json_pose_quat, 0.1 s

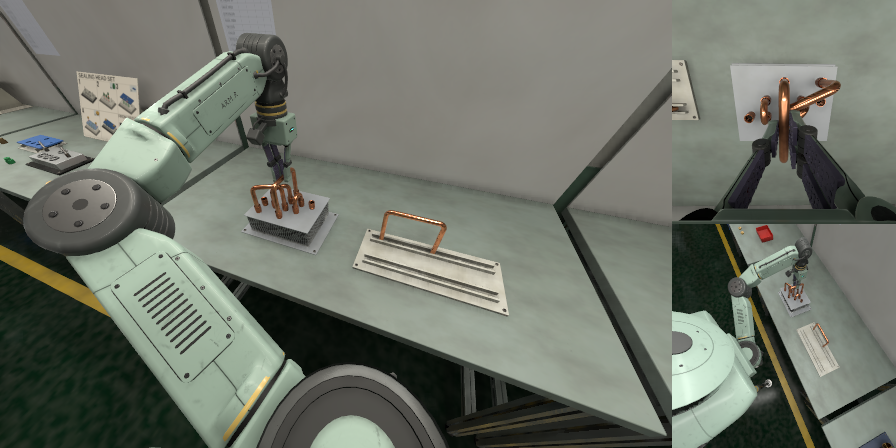R 717 231 179, 0 1 -100, 20 98 1, 12. Base. Camera 236 13 491, 71 12 -70, 16 -99 0
{"arm": {"position": [0.717, 0.231, 0.179], "rotation": [0.001, -0.099, -0.995, -0.007], "gripper": 0.012}, "base": [0.000, 0.000, 0.000]}

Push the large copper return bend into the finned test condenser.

{"arm": {"position": [0.717, 0.231, 0.178], "rotation": [0.005, -0.099, -0.995, -0.006], "gripper": 0.034}}
